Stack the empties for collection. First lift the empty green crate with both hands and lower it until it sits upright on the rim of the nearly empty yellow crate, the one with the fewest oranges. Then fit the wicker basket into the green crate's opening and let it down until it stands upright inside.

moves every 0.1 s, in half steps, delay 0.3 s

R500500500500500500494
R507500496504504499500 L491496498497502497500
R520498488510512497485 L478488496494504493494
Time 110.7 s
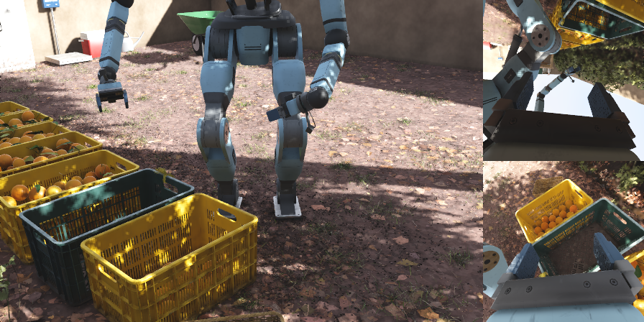C522 R369632734528554421405503469094e367533838 L529634695419542542451493413094e597579764

R530496482515520496500 L465480493491506490500
R537494477519524495490 L454474492488506487493
R543492474521528494500 L448470491487508483500
R545494475523528494490 L447470489487510483496
R545494475523528494500 L447470489487510483500
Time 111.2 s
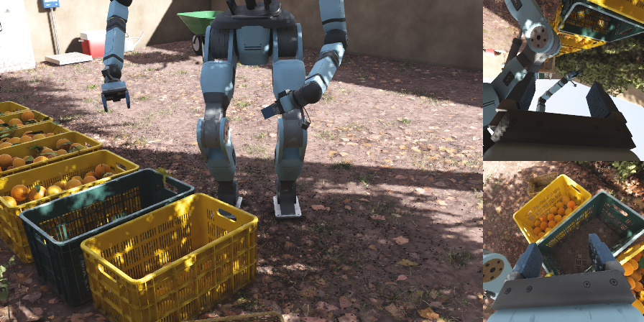C522 R374632731520560423402508480070e366532837 L523630694424549542448492415084e596579763

R545494475521528494490 L447470489485508483496
R545492475521528494500 L447470489485508483500
R547492475523528494490e496518462 L447468489487508483496
R547492475523528494500e505528465 L449470489487508483500
R547494475523528494491e512536468 L447470489486510485496
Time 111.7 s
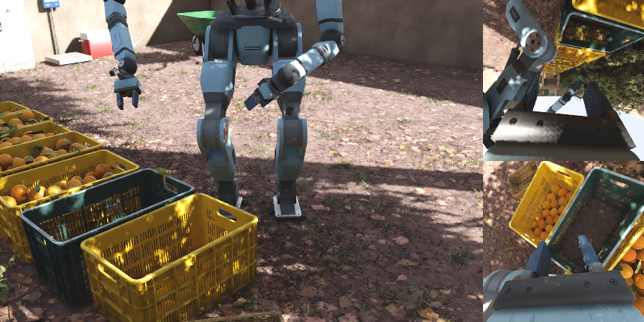C522 R387630724504575434402515510049e360531829 L508622691437566540439490421076e591578757

R546494477523528494500e521542470 L448470491486510485500
R546492477523528494490 L449468489487508483496
R547492475523528494500 L449468487487508483500
R547492475523528494491 L449470489487508483496
R546492477521528494500 L449470489487508483500
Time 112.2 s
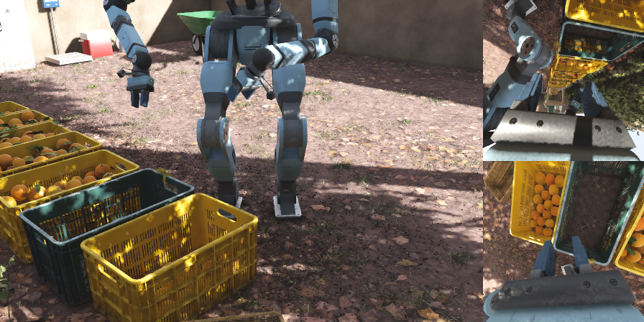C522 R400628717494588453409515540021e362540819 L493614688452580535431491428064e583576748

R544494478519526495497 L452470490488508485500
R540494481519524495500e544548470 L458474491488508487500
R533494485517520495494e540540473 L464478491491506488496
R527494486510512497500 L469480492494504493500
R527494484504506499500 L470482496
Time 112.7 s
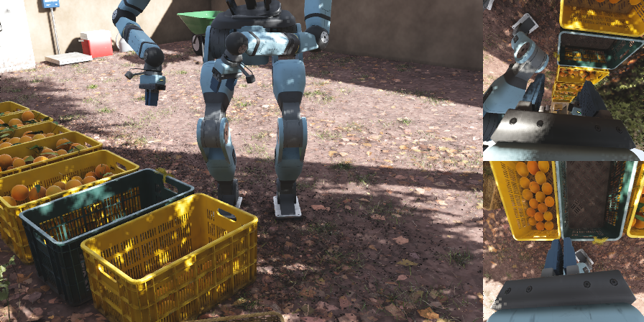C522 R413626711489596474424509564006e372553810 L480605685468591528424494435060e571572738

R520498488 L479488497
L491494498500500500500
R500500500
hold
hold
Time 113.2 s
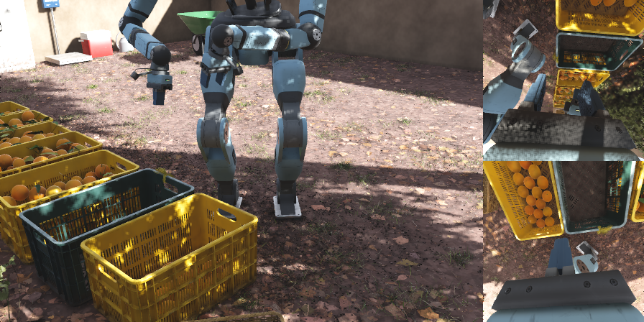C522 R419624707489598482430505571000e380561804 L472601684473593525422495437056e564569733

Le517494479
Le536480451
L500500500e545470436
L500500500500500500500e543464430
Le539458429
Le535452430
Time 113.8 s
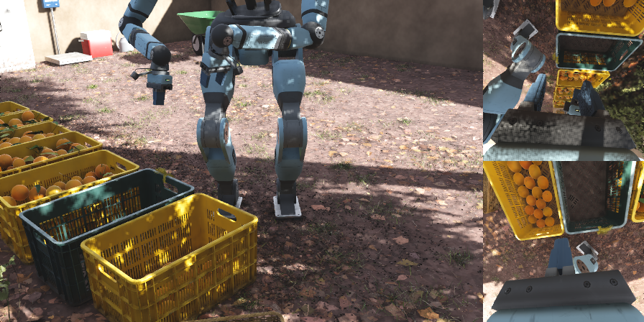C522 R419624707489598481430505571000e380561804 L472601684474593525422495437056e567567727

Le529448432
Le524444436
Le518438437
Le512434439
Le506448453
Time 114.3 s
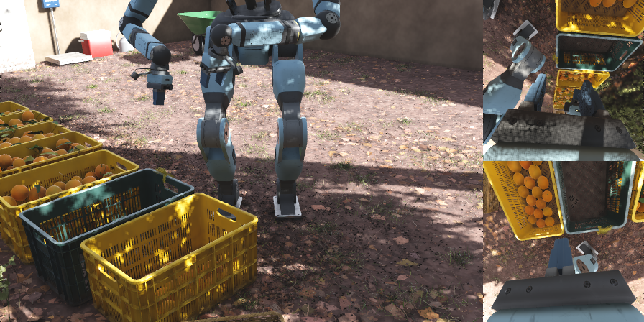C522 R419624707489598481430505571000e380561804 L472601684474593525422495437056e578555709

hold
hold
hold
hold
hold
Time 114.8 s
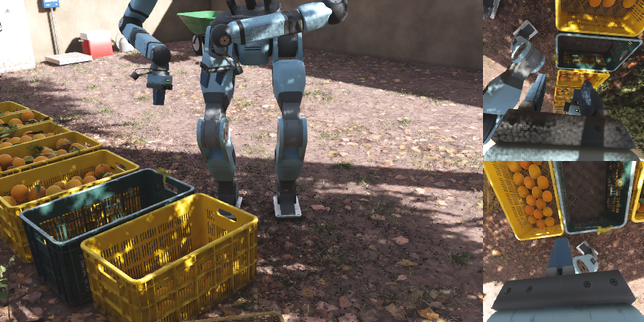C522 R419624707489598481430505571000e380561804 L472601684474593525423495437056e580541696

R500502500 L500502500
R500508500e502508499 L500508500e499506498
R500516500e502518499 L500516500e499514498
R500524500e500524500 L500524500e500522500
R500530500e500530500 L500530500e500530500
R500536500e500538500 L500536500e500536500
R500542500e500542500 L500542500e500542500
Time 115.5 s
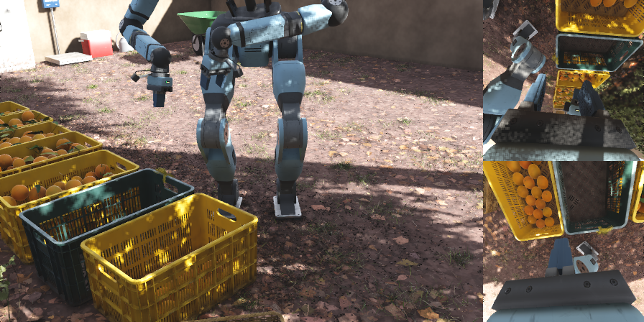C522 R419627707489598482430505571000e380563804 L472603684474593525422495437056e580543696

R500548500e502544499 L500548500e499544502
R500552500e504542499 L500552500e499546504
R500546500e502540499 L500546500e499542502
R500538500e499540498 L500540500e500538500
R500536500e499540498 L500538500e500538500
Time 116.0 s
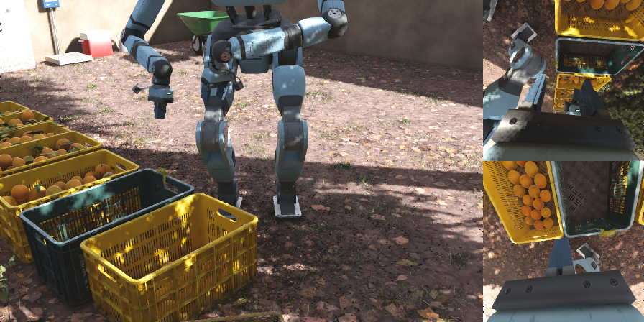C522 R419639707489598482430505571000e380573804 L472615684474593525422495437056e580553696

R500540500e500540500 L500540500e500540500
R500538500e500540500 L500538500e500540500
R500540500e500540500 L500538500e500540500
R500538500e500540500 L500538500e502538499
R500540500e500540500 L500542500e500540500
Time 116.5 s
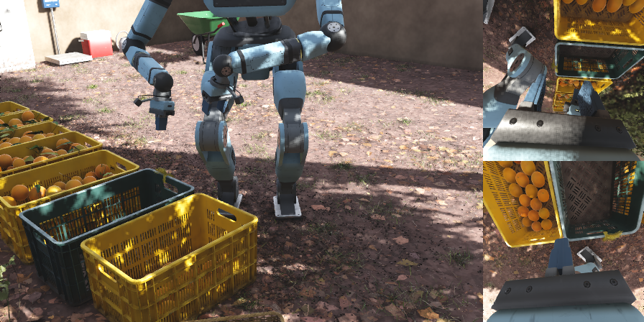C522 R419651707489598481430505571000e381584804 L472627684474593525422495437056e580565696

R500540500e500540500 L500540500e500540500
R500538500e500540500 L501538502e502540499
R500540500e500540500 L500540500e500540500
R500540500e500540500 L500540500e500540500
R500538500e500540500 L500538500e500540500
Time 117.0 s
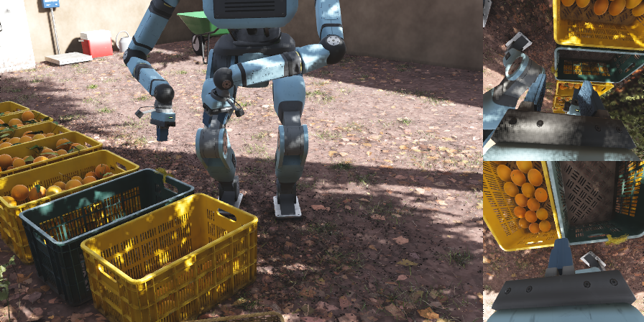C522 R419662707489598481430505571000e381596804 L472638684474593525422495437056e580576696

R500540500e500540500 L500540500e500540500
R500540500e500540500 L500540500e500540500
R500538500e499540498 L500538500e500540500
R500540500e499540498 L500540500e500540500
R500540500e500540500 L500540500e500540500
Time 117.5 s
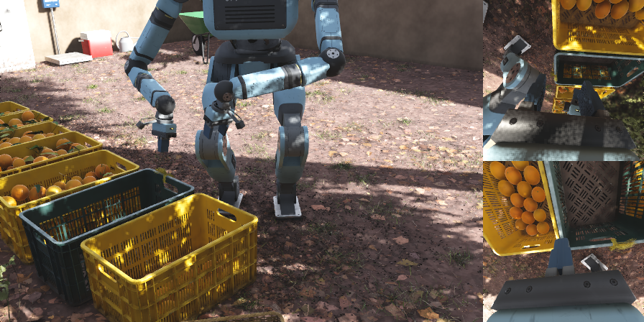C522 R419673707489598482430505571000e381607804 L472649684474593525422495437056e580587696

R500540500e500540500 L500540500e500540500
R500540500e500540500 L500540500e500540500
R500540500e500540500 L500540500e500540500
R500538500e500540500 L500538500e500538500
R500540500e500540500 L500540500e500540500
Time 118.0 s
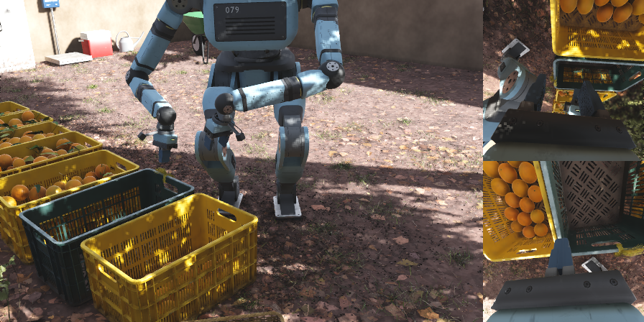C522 R419684707489598481430505571000e381618804 L472660684474593525422495437056e580598696

R500540500e500540500 L500540500e500540500
R500538500e500540500 L500540500e500540500
R500540500e500540500 L500540500e500540500
R500542500e500540500 L500540500e500540500
R500538500e500540500 L500538500e500540500
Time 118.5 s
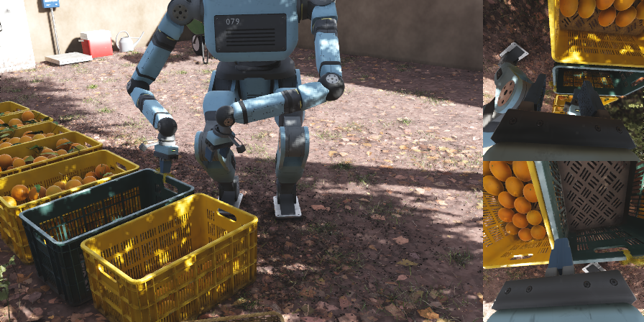C522 R419695707489598481430505571000e381629804 L472671684474593525422495437056e580610696

R500534500e498540501 L500534500e501538498
R500528500e496538501 L500528500e503534495
R500520500e498526501 L500520500e501524498
R500512500e500514500 L500512500e500514500
hold
